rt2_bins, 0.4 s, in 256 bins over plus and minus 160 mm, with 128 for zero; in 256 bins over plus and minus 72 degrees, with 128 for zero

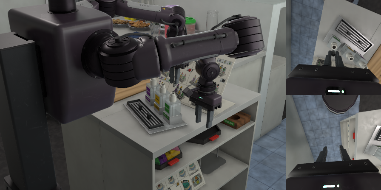R 490 -157 159, 0 0 -100, 4 100 0, 40. L 611 108 205, 0 0 -100, -22 98 0, 12. Base. Camera -378 -820 783, 59 68 -43, 75 -66 -1

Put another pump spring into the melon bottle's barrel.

0 128 128 128 128 128 128 161 124 129 114 128 131 128 255 128 128 128
